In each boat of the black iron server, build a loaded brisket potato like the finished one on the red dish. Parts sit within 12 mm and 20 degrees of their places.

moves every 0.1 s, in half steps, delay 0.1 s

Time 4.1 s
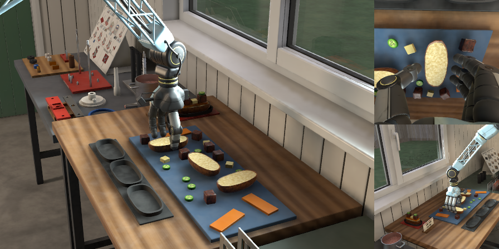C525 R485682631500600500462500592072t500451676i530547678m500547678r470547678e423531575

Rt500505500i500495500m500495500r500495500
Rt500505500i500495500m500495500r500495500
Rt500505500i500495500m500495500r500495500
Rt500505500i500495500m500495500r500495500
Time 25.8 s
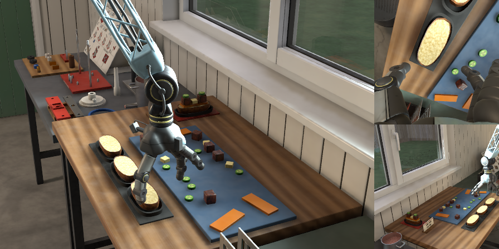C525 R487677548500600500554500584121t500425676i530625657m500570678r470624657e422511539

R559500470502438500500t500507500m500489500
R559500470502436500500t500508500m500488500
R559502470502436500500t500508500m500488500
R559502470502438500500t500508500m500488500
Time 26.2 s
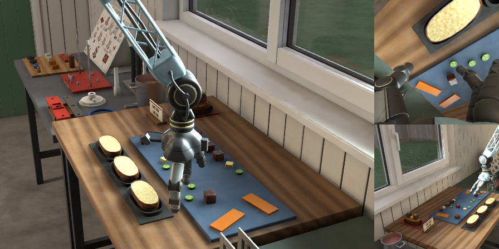C525 R498677543500600501514499599103t500431676i530625657m500558678r470624657e427515529

R561504470502438500500t500509500m500488497
R561504470502436500500t500509500m500489492
R559504470500436500500t500510500m500489487
R559504470500438500500t500510500m500490486
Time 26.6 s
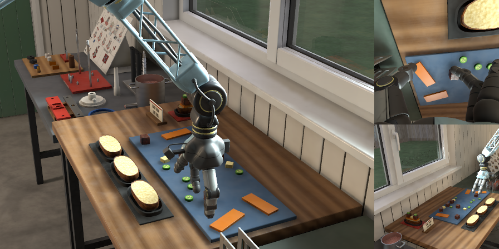C525 R513678535498600502460498592075t500442676i530625657m500540670r470624657e434526514

R554506475502444500500t500509500m500496493
R546508477502452500500t500509496m500496495
R537508481502462498500t500510490m500497497
R526510488500472498500t500511486m500497498
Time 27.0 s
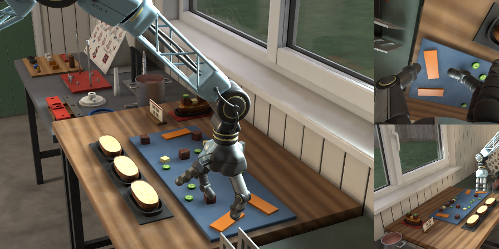C525 R522679531498600502432497573059t500452675i530625657m500534662r470624657e438533507

R515508494500484498500t500511485
Rt500507494m500498500r500500501
R502498500500500500500t500500503i500497503m500495498r500497503
Rt500496504i500499500m500501500r500500501
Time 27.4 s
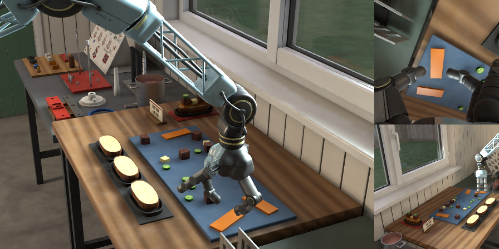C525 R525680529498600502424497565043t500464661i530625657m500531660r470624657e440537505

R500500500t500500496m500501500
Rt500504494r500501499
R498510502t500501499i500500501m500498500r500499500
R499524506t500498501i500501500m500501500r500501499
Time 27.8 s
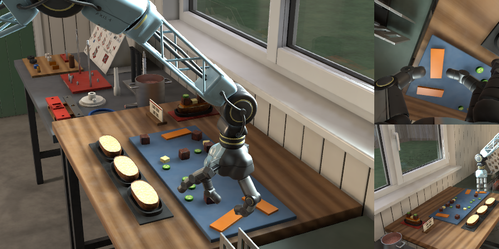C525 R525680529498600502424497565044t500464659i530624657m500531660r470623659e440537505

R499538506t500499500m500501500
R499544504t500502498i500498501m500498499r500503497
R498540502t500504498i500495505m500495499r500498501
R500528502i500493506r500495504
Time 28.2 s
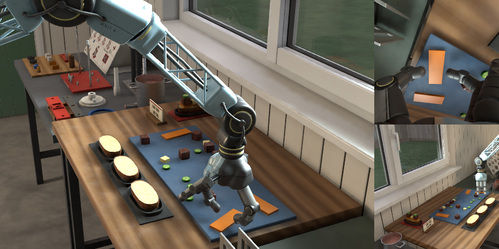C525 R525689530498600502424497565043t500464659i530623659m500530659r470621661e442542506

R498514500t500501499i500500501m500503501r500499500
Ri500504496r500506495
Rr500509492
Ri500504496r500507494
